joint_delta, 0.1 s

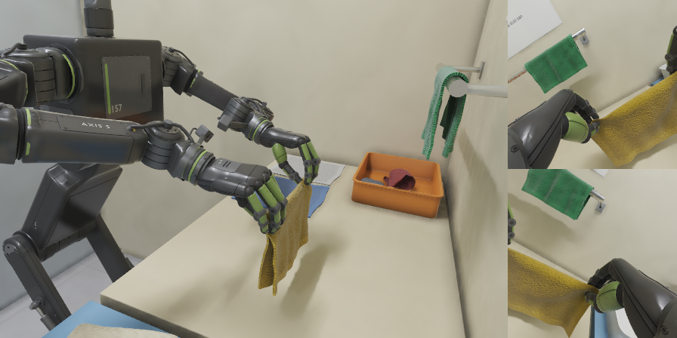R joints 87 59 -102 119 10 -52 97, 562 -194 1008, 50 16 -85, 86 0 51, 2, tips 16 39 124, 21 56 125, 4 55 125, -13 55 121, -28 53 109. L joints 60 25 -71 112 3 -79 79, 557 7 1010, 50 -17 -85, -86 0 -51, 0, tips 17 -41 123, 21 -57 125, 4 -55 125, -12 -52 121, -27 -53 109. Torso joints 440. Base. Camera 739 -710 1293, -36 87 -34, 91 40 5

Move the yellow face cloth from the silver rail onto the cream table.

R478509500491473516511498t501514495i499492497m500496498r500500500l500500500 L486487491485477507508499t500487495i500509497m500503499r500500500l500500500 B500500500
